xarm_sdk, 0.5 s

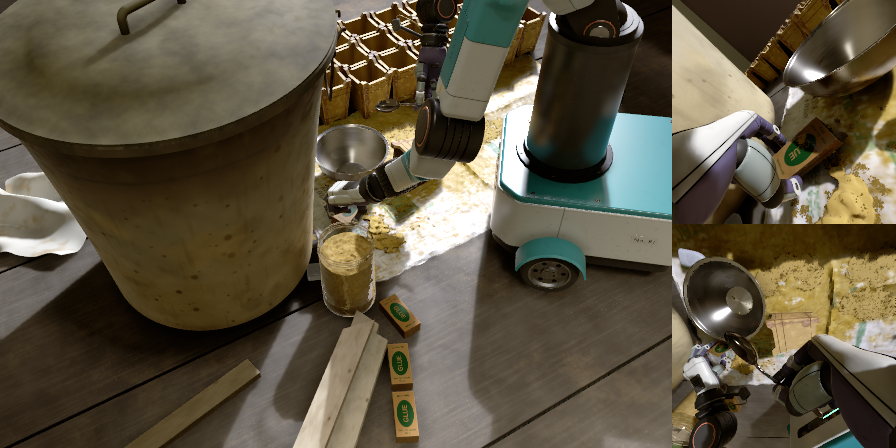R 318 -105 226, 3 95 -30, -10 -29 -95, 0, tips 16 41 121, 24 54 121, 6 55 123, -8 29 64, -17 31 56. L 466 92 32, 18 7 -98, -94 31 -15, 36, tips 15 -19 122, 24 -71 123, 6 -71 122, -8 -28 65, -16 -31 57. Camera 185 1193 1204, 18 -67 -72, -98 -21 -4
right.set_servo_cartesian([318.1, -105.4, 225.9, -107.4, 5.1, -3.4])
right.set_gripper_position(0)
right.move_thumb(15.8, 41.3, 120.9)
right.move_index(24.0, 53.7, 120.9)
right.move_middle(6.3, 54.8, 122.6)
right.move_ring(-7.9, 29.0, 64.0)
right.move_little(-17.2, 30.9, 56.3)
left.set_servo_cartesian([466.0, 92.4, 32.2, -171.4, 7.0, -107.0])
left.set_gripper_position(333)
left.move_thumb(15.3, -19.4, 121.5)
left.move_index(23.8, -70.7, 123.1)
left.move_middle(6.5, -71.1, 122.5)
left.move_ring(-7.7, -28.2, 65.0)
left.move_little(-16.3, -30.9, 56.7)

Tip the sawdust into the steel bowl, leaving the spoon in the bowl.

right.set_servo_cartesian([318.3, -106.1, 226.0, -107.4, 5.1, -3.5])
right.move_thumb(16.8, 52.3, 116.0)
right.move_index(22.5, 48.2, 118.7)
right.move_middle(5.9, 50.3, 120.6)
right.move_ring(-8.2, 29.2, 63.1)
right.move_little(-17.0, 31.0, 57.4)
left.set_servo_cartesian([435.8, 101.4, 28.9, -175.2, 6.6, -108.0])
left.set_gripper_position(200)
left.move_thumb(16.4, -29.9, 119.5)
left.move_index(22.8, -62.7, 121.9)
left.move_middle(6.3, -66.8, 121.4)
left.move_ring(-7.9, -28.3, 63.2)
left.move_little(-15.7, -31.0, 57.5)
